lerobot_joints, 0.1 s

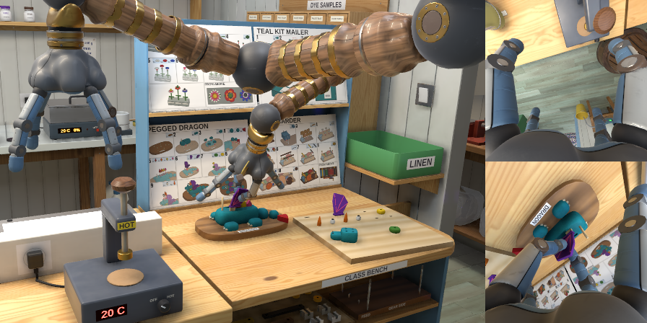R joints 39 84 -118 103 49 -71 109, 729 -216 988, 38 -21 -90, 79 -43 43, 3, tips 0 -11 179, 136 0 166, 0 12 179, -141 0 162. L joints -24 75 70 98 -77 -111 20, 676 449 1257, 0 0 -100, 0 -100 0, 195, tips 0 110 179, 110 0 179, 0 -110 179, -110 0 179. Torso joints 523. Base. Camera -66 1056 1490, 51 -82 -26, -84 -54 4
{"right_j1.pos": 38.5, "right_j2.pos": 83.6, "right_j3.pos": -118.0, "right_j4.pos": 103.4, "right_j5.pos": 48.8, "right_j6.pos": -70.9, "right_j7.pos": 108.9, "right_grip.pos": 2, "right_thumb_x.pos": 0.0, "right_thumb_y.pos": -11.1, "right_thumb_z.pos": 178.6, "right_index_x.pos": 136.0, "right_index_y.pos": 0.0, "right_index_z.pos": 166.0, "right_middle_x.pos": -0.1, "right_middle_y.pos": 11.7, "right_middle_z.pos": 179.0, "right_ring_x.pos": -141.0, "right_ring_y.pos": 0.2, "right_ring_z.pos": 162.1, "left_j1.pos": -23.9, "left_j2.pos": 75.5, "left_j3.pos": 70.1, "left_j4.pos": 98.4, "left_j5.pos": -77.4, "left_j6.pos": -111.1, "left_j7.pos": 20.4, "left_grip.pos": 100, "left_thumb_x.pos": 0.0, "left_thumb_y.pos": 109.8, "left_thumb_z.pos": 178.8, "left_index_x.pos": 109.7, "left_index_y.pos": 0.0, "left_index_z.pos": 178.8, "left_middle_x.pos": 0.0, "left_middle_y.pos": -109.8, "left_middle_z.pos": 178.8, "left_ring_x.pos": -109.8, "left_ring_y.pos": 0.0, "left_ring_z.pos": 178.8, "t1.pos": 522.8, "forward.pos": 0.0, "left.pos": 0.0, "turn_left.pos": 0.0}

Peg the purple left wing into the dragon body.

{"right_j1.pos": 38.4, "right_j2.pos": 83.1, "right_j3.pos": -118.1, "right_j4.pos": 103.0, "right_j5.pos": 48.4, "right_j6.pos": -70.8, "right_j7.pos": 109.0, "right_grip.pos": 0, "right_thumb_x.pos": 0.0, "right_thumb_y.pos": -9.1, "right_thumb_z.pos": 177.3, "right_index_x.pos": 141.3, "right_index_y.pos": 0.0, "right_index_z.pos": 161.5, "right_middle_x.pos": 0.0, "right_middle_y.pos": 8.9, "right_middle_z.pos": 176.9, "right_ring_x.pos": -141.2, "right_ring_y.pos": 0.2, "right_ring_z.pos": 162.0, "left_j1.pos": -23.8, "left_j2.pos": 75.5, "left_j3.pos": 70.1, "left_j4.pos": 98.3, "left_j5.pos": -77.4, "left_j6.pos": -111.1, "left_j7.pos": 20.4, "left_grip.pos": 100, "left_thumb_x.pos": 0.0, "left_thumb_y.pos": 109.8, "left_thumb_z.pos": 178.8, "left_index_x.pos": 109.7, "left_index_y.pos": 0.0, "left_index_z.pos": 178.8, "left_middle_x.pos": 0.0, "left_middle_y.pos": -109.8, "left_middle_z.pos": 178.8, "left_ring_x.pos": -109.8, "left_ring_y.pos": 0.0, "left_ring_z.pos": 178.8, "t1.pos": 522.8, "forward.pos": 0.0, "left.pos": 0.1, "turn_left.pos": 0.0}
